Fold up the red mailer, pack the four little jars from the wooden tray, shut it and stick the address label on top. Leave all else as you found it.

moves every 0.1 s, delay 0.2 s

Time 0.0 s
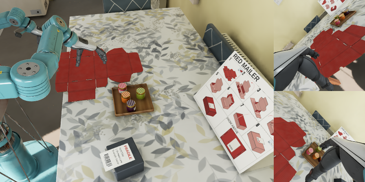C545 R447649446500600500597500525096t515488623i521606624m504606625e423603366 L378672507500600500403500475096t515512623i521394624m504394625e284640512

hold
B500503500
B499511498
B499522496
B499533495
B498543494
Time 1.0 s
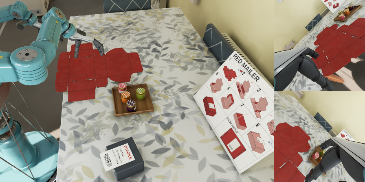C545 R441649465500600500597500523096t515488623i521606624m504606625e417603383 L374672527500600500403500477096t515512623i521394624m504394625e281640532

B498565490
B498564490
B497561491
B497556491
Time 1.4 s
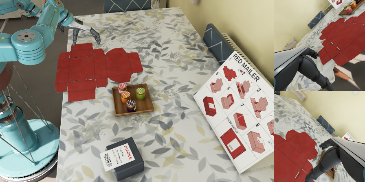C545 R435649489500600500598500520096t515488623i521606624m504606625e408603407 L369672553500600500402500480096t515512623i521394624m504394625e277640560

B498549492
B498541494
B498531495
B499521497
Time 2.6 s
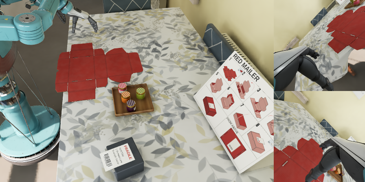C545 R429649516500600500599500516096t515488623i521606624m504606625e398603438 L365672582500600500401500484096t515512623i521394624m504394625e273640596

Lm500502500
Li498500500m500519499
Li496500500m500544485
Li495500500m501556462
Li496500500m502543456
Lm502520467
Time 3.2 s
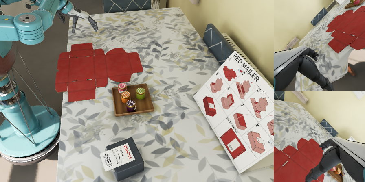C545 R428649516500600500599500516096t515488623i521606624m504606625e398603438 L365672582500600500401500484092t515512623i519394624m504414623e272640596

Lm501505486
Lm500502493
Lm500500495
Rm500498500
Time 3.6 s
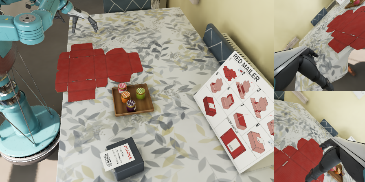C545 R428649516500600500599500516096t515488623i521606624m504606625e398603438 L365672582500600500401500484071t515512623i516395624m506456579e272640596

Ri498500500m500481499
Ri496500500m500456485
Ri495500500m501444462
Rm502457456
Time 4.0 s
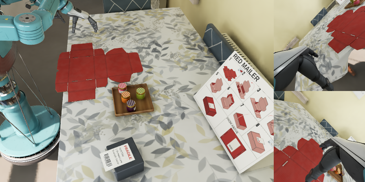C545 R428649516500600500599500516096t515488623i521606624m504602625e398603438 L365672582500600500401500484072t515512623i516395624m506456574e272640596

Ri498500500m502480467
hold
Rm501498493
Rm500500495
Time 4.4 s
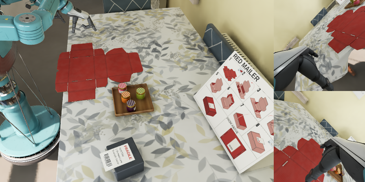C545 R428649516500600500599500516071t515488623i516604624m506544582e398603438 L365672582500600500401500484072t515512623i516395624m506456574e272640596

hold
R498503499500498502500
R495507497500494505500e499510493
R493510494500490507500e498517489
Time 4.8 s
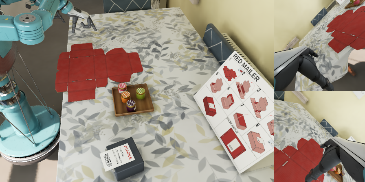C545 R428649516500600500599500516072t515488623i516605624m506543575e398603438 L365672582500600500401500484072t515512623i516395624m506456574e272640596

R492513491500487509500e497523485
R491516488501484510500e495527481
R491518484502481510500e492531476
R491517480504478508500e488533473
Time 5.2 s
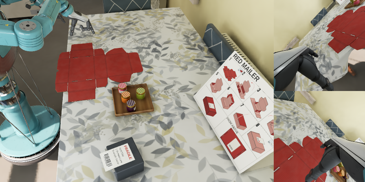C545 R425653513490600499595509529072t515488623i516605624m506544574e397609434 L365672582500600500401500484072t515512623i516395624m506456574e272640596

R493518476505477506500e484535470
R496518471506478504500e480535468
R499518466507479501500e477534467
R501518462507479497500e474530466
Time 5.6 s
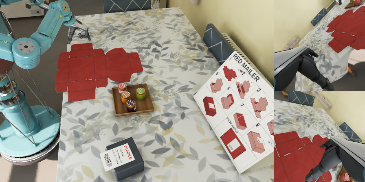C545 R421660505479598499580518557072t515488623i516605624m506544574e392623422 L365672582500600500401500484072t515512623i516395624m506456574e272640596

R503518459506481494500e473526467
R504516458505483492500e472522469
R504514458504485491500e473518471
R504512461503487490500e474513474
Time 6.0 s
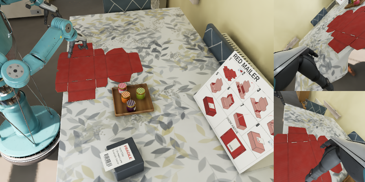C545 R422668490482598503560509580072t515488623i516605624m506544574e382636408 L365672582500600500401500484072t515512623i516395624m506456574e272640596

R503510465501489490500e477509478
R503508471500492491500e482506482
R502506478500494493500e486504487
R501504486500496495500e491502492
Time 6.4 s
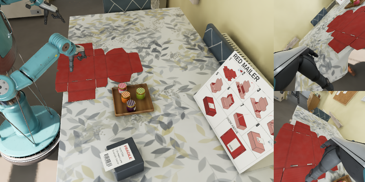C545 R424673473495600505544498590072t515488623i516605624m506544574e371642397 L365672582500600500401500484072t515512623i516395624m506456574e272640596

R501501494
hold
R500500500
hold
